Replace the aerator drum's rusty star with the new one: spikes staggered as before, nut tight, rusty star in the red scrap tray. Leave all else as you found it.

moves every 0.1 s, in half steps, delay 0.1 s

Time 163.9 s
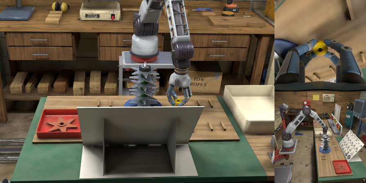C528 R553691600500600500590500457015t520485645i518516645m482514644r482485645e535565667

R492386498500490500500
R490386499500486500500
R487386499501482502500i501468483r501530484
R476390499501468502500i501468483m501472486r501530484
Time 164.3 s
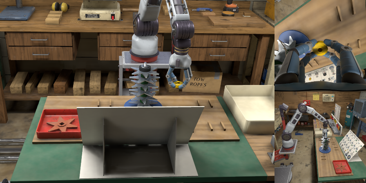C528 R551668599500600499594499465015t520485645i518516645m482514644r482485645e531556678

R462396501500450500500
R448414501500432500500
R438436501501422502500
R435452500501418502500
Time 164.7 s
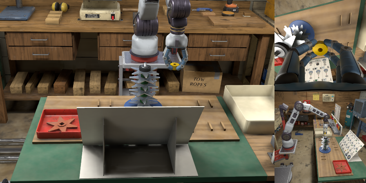C528 R544646600500600499600500497015t520485645i518516645m482514645r482485645e526550687

R435458500500416500500i501468483m501472485r501529484
R435472500500414500500
R433486501498414501500i501468482m501472485r501529484
R435494503499416503500i501468482m501472485r501529484
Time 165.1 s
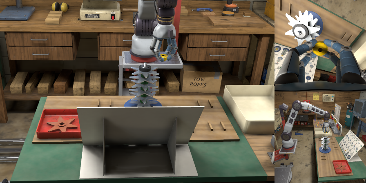C528 R530638600501600500584500554015t520485645i518516645m482514645r482485645e521548690

R436498502499418503500i501468482m501472485r501530484
R445502501500428500500i501468482m501472485r501530484
R455508501500442500500i501468482m501472485r501530484
R472510502501464502500i502468482m502472485r502530484
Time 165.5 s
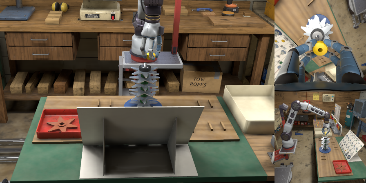C528 R517637600500600500542500591015t520485645i518516645m482514645r482485645e517548691

R486510500499480503500i502468482m502472485r502530484
Ri502468482m502472485r502530484
R498502501i502468482m502472485r502530484
R500502500500500500500i502468482m502472485r502530484
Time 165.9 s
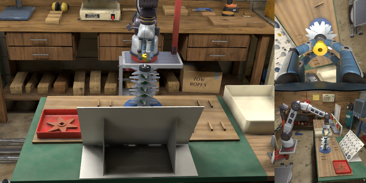C528 R513639600500600500525500597015t520485645i518516645m482514645r482485645e516548690

Ri502468482m502472485r502529484
Ri502468482m502472485r502529484
R500498500i502468482m502472485r502530484
Ri502468482m502472485r502530484
Ri502468482m502472485r502530484
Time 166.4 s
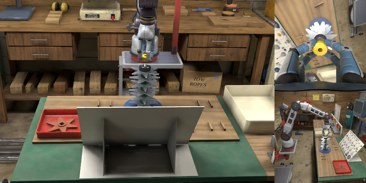C528 R513639600500600500525500597015t520485645i518516645m482514645r482485645e516548690

Ri502468482m502472485r502530484
Ri502468482m502472485r502530484
Ri502468482m502472485r502530484
Ri502468482m502472485r502529484
Ri502468482m502472485r502529484
Ri502468482m502472485r502530484
R503504501i502468482m502472485r502530484
R503510501i502468482m503472485r502530484
R500516500i502468482m503472485r503530484
R498520501t498521489i503468482m503472485r503530484
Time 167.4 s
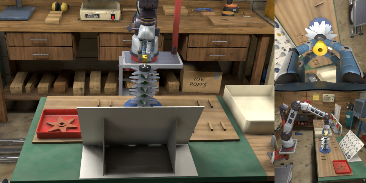C528 R514641600500600500525500597015t520485645i518516645m482514645r482485645e516548690

R500518500i503468482m503472485r503530484
R500512500i503468482m503472485r503529484
R500506500i503468482m503472485r503530484
Rt498516493i503475488m503480491r503522490
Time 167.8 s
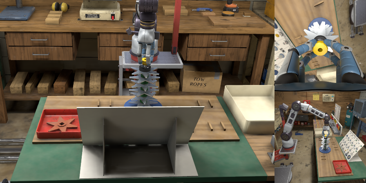C528 R513644600500600500525500597016t519485645i518516645m482514645r482485645e516549689

R502500499t498515494i503477490m503482493r503520491
Ri503477489m503482492r503520490
Rt498518492i503473487m503478490r503524488
Rt498520490i503470484m503475488r503527486
Rt498522489i503468482m503473486r503529484
Rt498521489i503469483m503474486r503529484
Rt498521490i503469483m503474487r503528485
R502500499499524498500i503469483m503474487r503528485
R502500499499568498500t498521489i503468482m503473486r503529484
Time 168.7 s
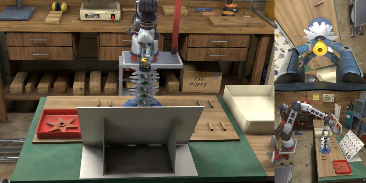C528 R513644600500600500526500597016t519484645i518516645m482514645r482485645e516549689

R502500499500602500500i503468482m503473486r503529484
R503500501502616499500i503468482m503473486r503529484
R503500501502620499500t498522489i503468482m503473486r503530484
R503500501500620500500i503468482m503473486r503530484
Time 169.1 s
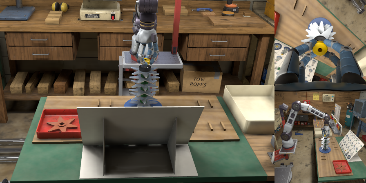C528 R513644600500600500582500557016t519484645i518516645m482514645r482485645e515549689

R503500501500618500500i503467481m503472485r503531483
R503500501499618498500i503467481m503472485r503531483
R503500501501618497500i503468482m504472486r503531483
R503500501502618499500i503468482m504472486r503531483
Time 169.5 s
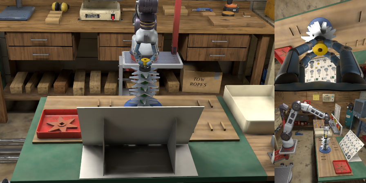C528 R513644600500600500597500477016t519484645i518516645m482514645r482485645e515549689

R503500501502620499500i503468482m504472486r504531483
R504500502500620500500i503468482m504472486r504531483
R504500502499618498500i504468482m504472486r504531483
R506500501499618498500i504468482m504472486r504530484
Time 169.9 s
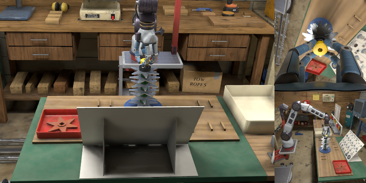C528 R513644600499600500548500413016t519484645i518516645m482514645r482485645e515549689

R504500499501618497500i504468482m504472486r504530484
R504500499502620499500i504468482m504472486r504530484
R504500499502620499500i504468482m504472486r504530484
R504500499499618498500i504468482m504472486r504530484
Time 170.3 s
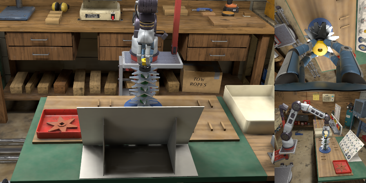C528 R513644600500600501458500409016t519484645i518516645m482515645r482485645e515549688

R504500499499618498500i504468482m504472486r504530484
R504500499500618500500i504468482m504472486r504530484
R504500499500618500500t498522489i504468482m504472486r504530484
R504500499499618498500i504468482m504472486r504530484
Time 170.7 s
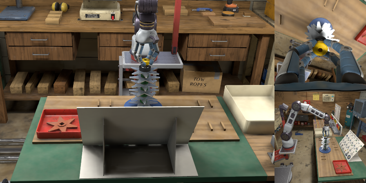C528 R513644601499600501408500460016t519484645i518516645m482515645r482485645e515549689

R503500498499620498500i504468482m504472486r504530484
R503500498500620500500i504468482m504472486r504529484
R503500498500618500500i504468482m504472486r504529484
R503500498499618498500i504468482m504472486r504529484
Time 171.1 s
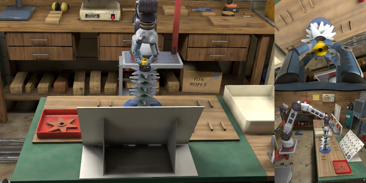C528 R513644601499600500409499541016t519484645i518516645m482515645r482485645e515549689

R503500498499618498500t499511495i502483493m502485494r502516493
R503500498500620500500t499500500i500499500m500499500r500501500
R502500499500594500500t500499500i500500501m500501500r500499500
R502500499500550500500i500499500
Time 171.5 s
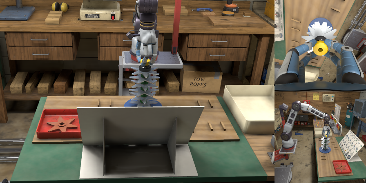C528 R513644600500600500468500595019t519483645i518518645m482516645r482485645e515549689

Rt500499500i500500499r500499500
Ri500500499m500500499
Rt500496500i500504499m500504500r500495500
Rt499492500i500506500m500508500r500491500
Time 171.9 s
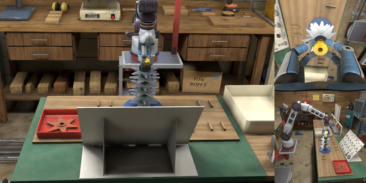C528 R513644600500600500480500598022t519481646i518520646m482518645r482483645e516549689

Rt499491501i500507501m500509502r500491501
R500502500500474500500t499496501i500506501m500506501r500495501
R500500500500426500500i500502501m500502501
R500500500500388500500t500501500
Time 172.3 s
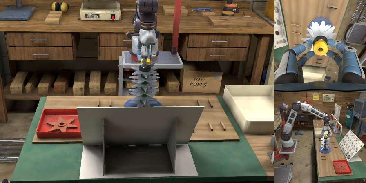C528 R513645600500600500468500595038t518473647i518527646m482526646r482474646e516549689

R500500500500376500500i500499500
R500500500500374500500i500499500
R500500500498374501500
R500500500498374501500
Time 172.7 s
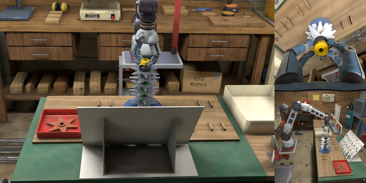C528 R513644600500600500407500536036t518474646i518527646m482526647r482474646e516549688

R498500501500374500500
R498500501500374500500
R500500500500374500500
R500500500500374500500
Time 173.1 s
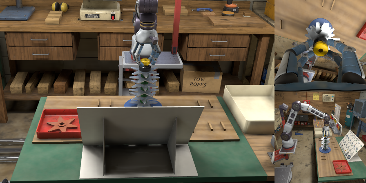C528 R513644600500600500414500449036t518474646i518526646m482526647r482474646e515549689

R500500500500374500500
R500500500500374500500
R500500500498372501500
R500500500498372501500
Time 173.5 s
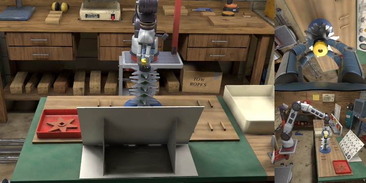C528 R513644600500600500486500401036t518474646i518526646m482526647r482474646e515549689

R500500500500374500500
R500500500500374500500
R500500500500374500500
R500500500498374501500
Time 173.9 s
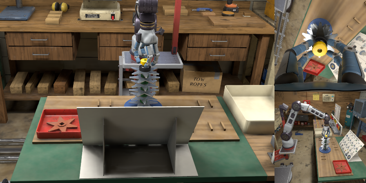C528 R513644600500600500569500428036t518474646i518526646m482526647r482474646e515549689

R500502500498374501500
R500500500500374500500
R500500500501374502500
R500500500499374503500
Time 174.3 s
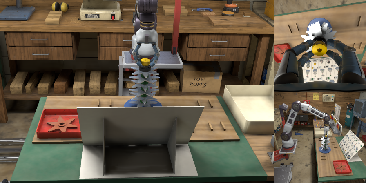C528 R513645600501600500600499509036t518474646i518526646m482526647r482474646e515549689

R501498502498374501500
R500500500500374500500t500503500i500497500m500496500r500503500
R500500500500374500500t500507500i500493500m500495500r500507500
R500500500500400500500t500505500i500490500m500495500r500504500
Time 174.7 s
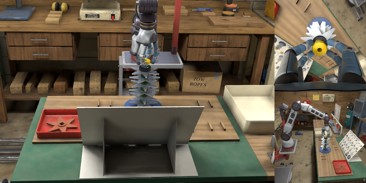C528 R513644600500600500555500583033t518476646i518525646m482524647r482476646e515549689

R500500500500448500500t500505500i500495500m500495500r500505500
Rt500498500i500495500m500495500r500505500
Rt500498500i500501500m500495500
Rt500507498i500490497m500492497r500507497
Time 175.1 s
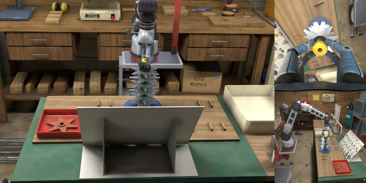C528 R513644600500600500524500597025t519478647i518519647m482519647r482481647e515549689

R502500499500524500500t500519493i500476490m500479491r500521491
R500500500500568500500t500524490i500469485m500474487r500527486
R502500499500604500500i500469484m500475487r500527486
R502498499500618500500t499521490i500468483m500474486r500529485
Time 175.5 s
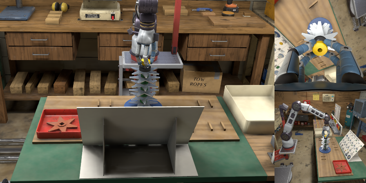C528 R513645600500600500552500585017t519483645i518517646m482514645r482484645e515549688

R500498500500618500500t499522490i500467482m500473486r500530484
R500498500500618500500r500531484
R501498502500618500500m500474486r500530484
R501498502499618498500t499520490i500469483m500475487r500529485
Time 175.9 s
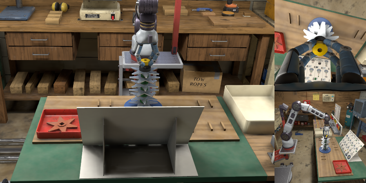C528 R513645600500600500598500518016t520484645i518516646m482514645r482484645e515549688

R501498502499616498500t498520491i500470484m500476488
R501498502502616499500t498519491m500477488r500528486
R501498502502618499500
R504498502502618499500i500471485
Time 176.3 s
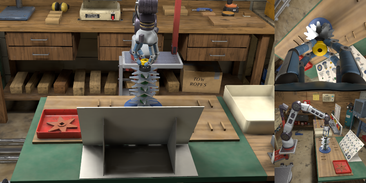C528 R513645600500600500580500440016t519483645i518516646m482514645r482484645e515549688

R504498502500618500500
R504498502500618500500
R504498502499618498500
R504498502499616498500
